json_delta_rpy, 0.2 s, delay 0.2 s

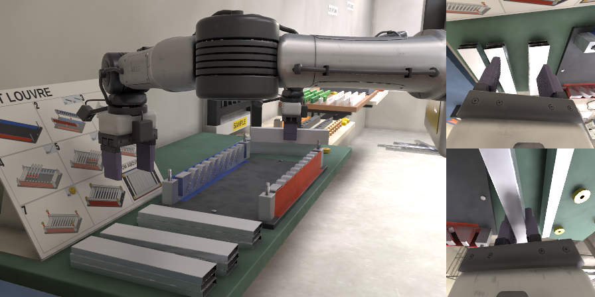R 431 -436 75, 0 -1 -100, 19 -98 1, 18. L 615 232 126, 0 0 -100, -36 -93 0, 66. Base. Camera 199 1008 365, 29 -93 -23, -95 -30 2

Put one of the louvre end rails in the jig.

{"right": {"position": {"x": 5.0, "y": 43.9, "z": 19.4}, "rotation": {"roll": -1.0, "pitch": 0.2, "yaw": -1.8}, "grip": 0.10}}
